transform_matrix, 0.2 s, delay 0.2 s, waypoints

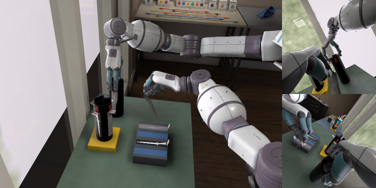R 864 -391 192, -2 0 -100, 39 92 -1, 67, tips 22 11 153, 30 100 154, 5 98 154. L 738 -289 189, 47 -36 -80, -75 32 -58, 0, tips 21 -51 153, 25 -66 155, 9 -56 78. Camera 1044 611 846, -24 -78 -58, -96 27 4
right matrix: -0.921 0.388 -0.020 0.864 0.388 0.921 0.000 -0.391 0.018 -0.008 -1.000 0.192; gripper: 0.067; thumb: 0.022 0.011 0.153; index: 0.030 0.100 0.154; middle: 0.005 0.098 0.154
left matrix: -0.466 -0.748 0.473 0.738 -0.876 0.316 -0.364 -0.289 0.123 -0.584 -0.803 0.189; gripper: 0.000; thumb: 0.021 -0.051 0.153; index: 0.025 -0.066 0.155; middle: 0.009 -0.056 0.078

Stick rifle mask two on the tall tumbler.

right matrix: -0.921 0.389 -0.020 0.863 0.389 0.921 0.000 -0.391 0.018 -0.007 -1.000 0.193; gripper: 0.053; thumb: 0.022 0.027 0.153; index: 0.029 0.090 0.154; middle: 0.006 0.090 0.153
left matrix: -0.306 -0.480 0.822 0.763 -0.929 -0.038 -0.369 -0.291 0.209 -0.876 -0.434 0.164; gripper: 0.001; thumb: 0.025 -0.066 0.148; index: 0.027 -0.054 0.150; middle: 0.009 -0.055 0.079
